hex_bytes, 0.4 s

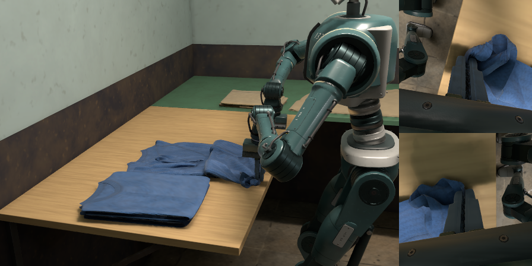R 242 661 1745, -5 100 -3, 97 4 -23, 2. L 173 662 1467, -3 100 3, -97 -4 22, 3. Base. Camera 1489, -1 33 94, 100 3 0

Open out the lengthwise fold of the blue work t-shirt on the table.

7FF8058087D67FE7F3FF77FA7FB80681B80180EFFF800800800
